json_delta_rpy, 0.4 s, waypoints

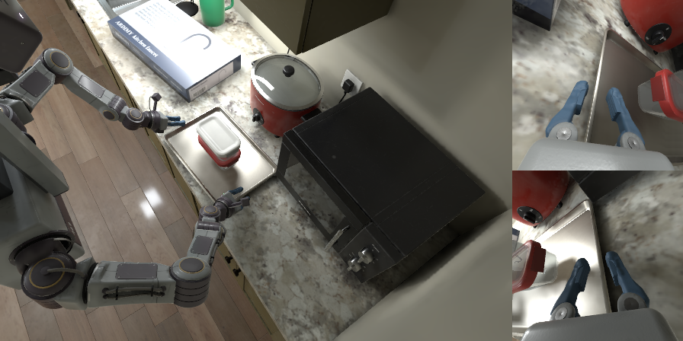R 532 -141 949, 82 26 -51, 8 -94 -34, 23. L 498 256 948, 85 -11 -52, 8 -94 34, 26. Base. Camera 277 -532 1946, 30 39 -87, 83 -56 4

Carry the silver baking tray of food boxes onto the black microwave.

{"right": {"position": {"x": 0.0, "y": 7.0, "z": -20.5}, "rotation": {"roll": -0.1, "pitch": 0.0, "yaw": -0.1}}, "left": {"position": {"x": 1.8, "y": -7.7, "z": -20.7}, "rotation": {"roll": 0.1, "pitch": 0.0, "yaw": 0.0}}, "base": {"forward": 0.1, "left": 0.0, "turn_left": 0.0}}
